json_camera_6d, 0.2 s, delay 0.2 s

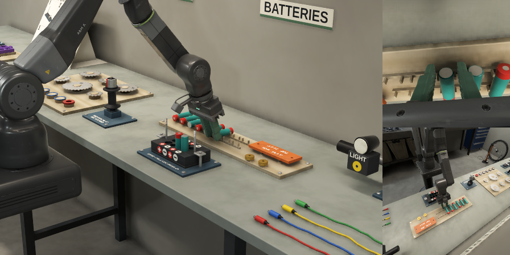R 65 20 1907, 26 82 51, -62 -27 74, 30. Camera 693, 1 -94 -34
{"arm": {"position": [0.065, 0.020, 1.907], "rotation": [-0.741, 0.510, -0.437, -0.619, -0.266, 0.739], "gripper": 0.030}}

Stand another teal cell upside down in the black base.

{"arm": {"position": [0.065, 0.021, 1.907], "rotation": [-0.741, 0.510, -0.437, -0.619, -0.266, 0.739], "gripper": 0.009}}
